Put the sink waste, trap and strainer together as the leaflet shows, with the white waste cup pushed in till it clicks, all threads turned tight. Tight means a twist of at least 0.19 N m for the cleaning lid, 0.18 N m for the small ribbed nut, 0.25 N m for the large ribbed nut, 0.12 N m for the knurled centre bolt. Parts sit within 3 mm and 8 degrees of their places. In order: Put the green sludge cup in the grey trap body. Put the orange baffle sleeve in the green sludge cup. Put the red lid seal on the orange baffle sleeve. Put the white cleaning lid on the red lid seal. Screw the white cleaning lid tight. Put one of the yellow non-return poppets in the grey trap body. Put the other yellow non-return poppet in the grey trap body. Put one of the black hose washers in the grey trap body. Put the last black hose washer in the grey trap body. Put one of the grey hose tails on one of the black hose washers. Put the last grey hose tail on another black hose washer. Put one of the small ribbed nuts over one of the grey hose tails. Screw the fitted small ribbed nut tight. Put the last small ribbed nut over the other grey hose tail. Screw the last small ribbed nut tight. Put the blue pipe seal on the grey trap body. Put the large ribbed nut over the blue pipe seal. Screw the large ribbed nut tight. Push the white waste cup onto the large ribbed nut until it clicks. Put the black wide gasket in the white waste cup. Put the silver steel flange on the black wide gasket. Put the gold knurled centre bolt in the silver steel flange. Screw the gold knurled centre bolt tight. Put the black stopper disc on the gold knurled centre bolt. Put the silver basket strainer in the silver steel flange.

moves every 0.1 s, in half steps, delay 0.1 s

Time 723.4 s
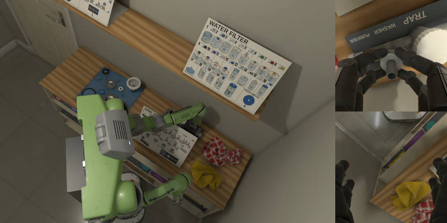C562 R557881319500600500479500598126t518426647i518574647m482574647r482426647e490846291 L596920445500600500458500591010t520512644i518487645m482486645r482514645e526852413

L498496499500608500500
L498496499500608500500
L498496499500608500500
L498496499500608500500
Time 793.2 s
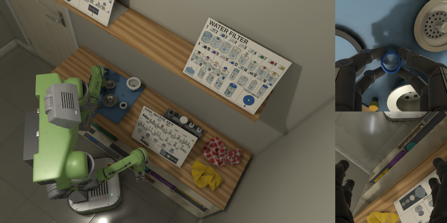C562 R503893353501600500479500598126t518426647i518574647m482574647r482426647e437859325 L422933516500600501597500525020t519517646i518482646m482483646r482518646e417875439

Li500501500r500499500
hold
hold
L503492497m500499500r500501500
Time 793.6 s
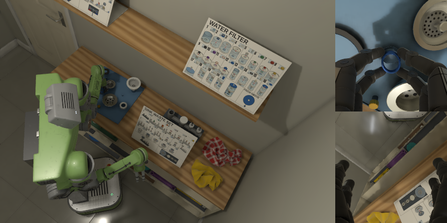C562 R503893353501600500479500598126t518426647i518574647m482574647r482426647e437859325 L422933516500600500597500525018t519516646i518482646m482484646r482517646e417875439

L512484493i500499500
L525474490
L537466485t500502500m500499500
L555458480t500500501m500501500
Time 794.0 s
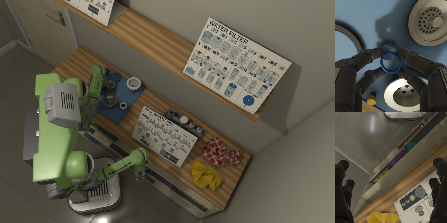C562 R503893354501600500479500598126t518426647i518574647m482574647r482426647e437859325 L426929515500600500597500525019t519516646i518481646m482483646r482518646e418874438

L571456474
L585456469t500499500i500501500m500501500
L594456466
L597456464
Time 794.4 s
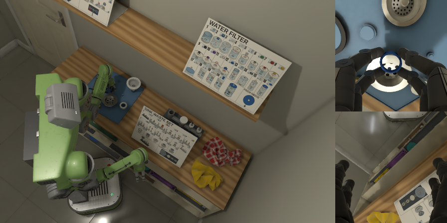C562 R503893353501600500479500598126t518426647i518574647m482574647r482426647e437859325 L442920509499600501597500525020t519517647i518481646m482483646r482518646e421871436

L597456464498498499500
L598456467
L598456467
L596456466
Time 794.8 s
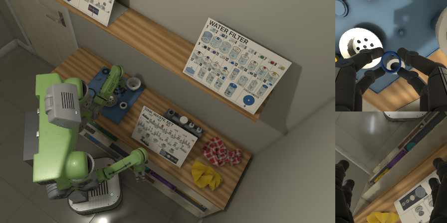C562 R503893353501600500479500598126t518426647i518574647m482574647r482426647e437859325 L464911502499600500597501525019t519517646i518481646m482483646r482518646e427867438

L597456464
L599456465
L599458465
L599460465
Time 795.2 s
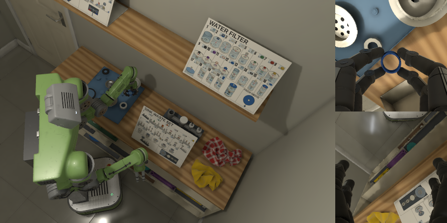C562 R503893353501600500479500598126t518426647i518574647m482574647r482426647e437859325 L485902495499600500597501525019t519517646i518481646m482483646r482518646e436862442

L599460465
L599462465
L599466465
L599484465
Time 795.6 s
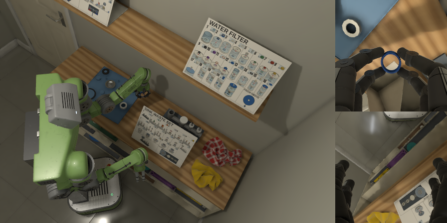C562 R503893353501600500479500598126t518426647i518574647m482574647r482426647e436859325 L507894487499600500597501525019t519517646i518481646m482483646r482518646e450856445

L599504463
L597526464
L594542466501498496500
L594550468
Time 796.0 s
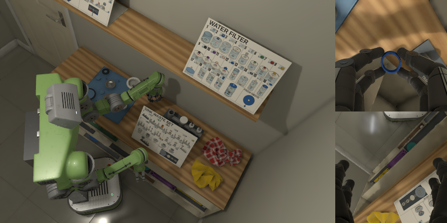C562 R503893353501600500479500598126t518426647i518574647m482574647r482426647e436859325 L528897480498600500597502526019t519517646i518481646m482483646r482518646e465856446

L592550467
L587546470
L578544472
L565538476
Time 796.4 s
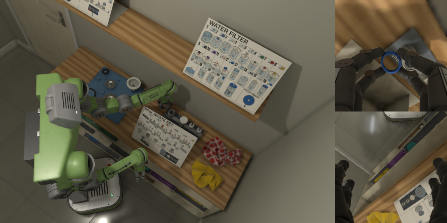C562 R503893353501600500479500598126t518426647i518574647m482574647r482426647e436859325 L548907473498600500596502526019t519517646i518482646m482483646r482518646e479854445

L550530483
L532524490
L516518494
L504510499
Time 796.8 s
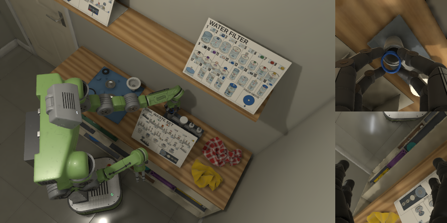C562 R503893353501600500479500598126t518426647i518574647m482574647r482426647e436859325 L558913470499600500596501526019t519517646i518482646m482483646r482518646e485849445

hold
hold
hold
hold
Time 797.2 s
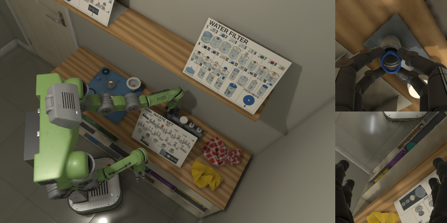C562 R503893353501600500479500598126t518426647i518574647m482574647r482426647e436859325 L558914470500600500596500526019t519517646i518482646m482483646r482518646e485849445

hold
L496500501
hold
hold
L496498499
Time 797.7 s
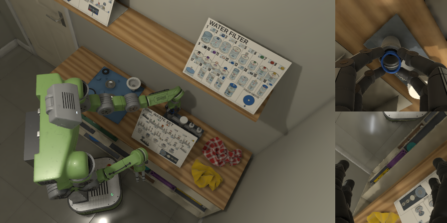C562 R503893353501600500479500598126t518426647i518574647m482574647r482426647e436859325 L558914470500600500596500526019t519517646i518482646m482483646r482518646e485849445

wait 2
R498500499 L496504499
L496510499
L496512499
L498508499
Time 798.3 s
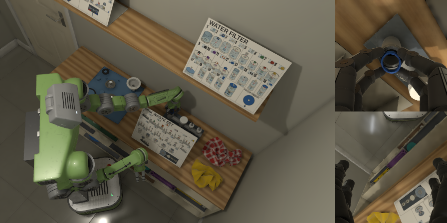C562 R503893353501600500479500598126t518426647i518574647m482574647r482426647e436859325 L558916470500600500596500526019t519517646i518482646m482483646r482518646e485850445

hold
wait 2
Lt500501500i500499500m500499500
L496498499500498500500t500504500i500497500m500496500r500502500
Lt500507500i500495500m500493500r500505500
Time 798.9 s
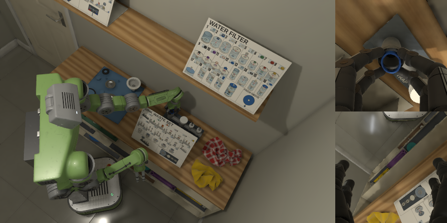C562 R503893353501600500479500598126t518426647i518574647m482574647r482426647e436859325 L558917470500600500596500526020t519517646i518481646m482483646r482518646e485850445

L498496499500500500500t500507500i500495500m500493500r500506500
L499492498500502500500
L499484498
L496476499
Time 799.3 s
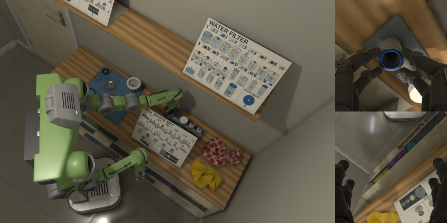C562 R503893353501600500479500598126t518426647i518574647m482574647r482426647e436859325 L558916470500600500596500526032t519524646i518476646m482476646r482524646e485850445

L496472499
L496482499
hold
hold
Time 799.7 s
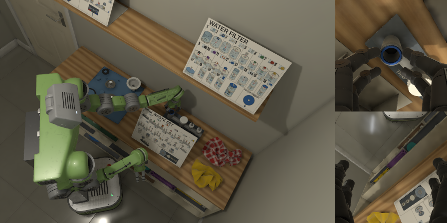C562 R503893353501600500479500598126t518426647i518574647m482574647r482426647e436859325 L558912470500600500596500526033t519525646i518476646m482476646r482525646e485849445

hold
L485490502500496500500t500506500i500493500m500493500r500506500
L469482506500492500500t500512500i500488500m500488500r500512500
L453474512501486498500t500516500i500483500m500483500r500517500
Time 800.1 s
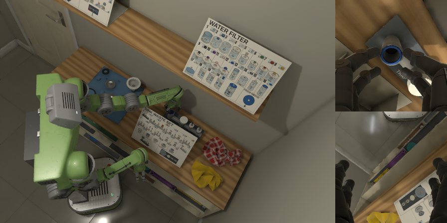C562 R503893353500600500479500598126t518426647i518574647m482574647r482426647e436859325 L556911471500600500596500528039t519528646i518473646m482473646r482527646e482852445

L439466517500482500500t500514500i500485500m500485500r500515500
L423458523499478502500
L412450528499474502500
L407448528499468502500
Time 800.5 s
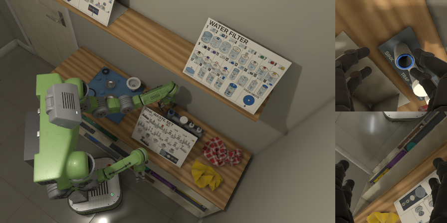C562 R503893353500600500479500598126t518426647i518574647m482574647r482426647e436859325 L543903475501600500591499541070t519543646i518457646m482457646r482543646e471858445

L405448528499466502500
R499500498 L401454529499468502500
L398464530499468504500
L396486530499466504500
